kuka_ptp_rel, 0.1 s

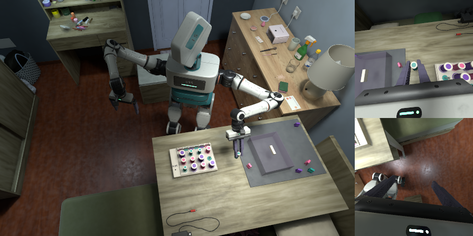R joints -15 124 30 107 -56 91 -149, 381 -355 252, 0 0 -100, 0 -100 0, 128. L joints 92 71 -77 123 -117 93 74, 499 373 190, 52 26 -81, 44 -90 -1, 22. Torso joints 303. Base. Camera 1007 124 1375, -49 -12 -86, -22 98 -1

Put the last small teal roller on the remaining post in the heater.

R: PTP_REL {A1 0.02, A2 -0.01, A3 -0.01, A4 0.06, A5 -0.01, A6 -0.02, A7 0.05}
L: PTP_REL {A1 0.60, A2 -3.50, A3 -1.00, A4 0.30, A5 -0.23, A6 0.99, A7 2.52}
L: GRIP(12.6)
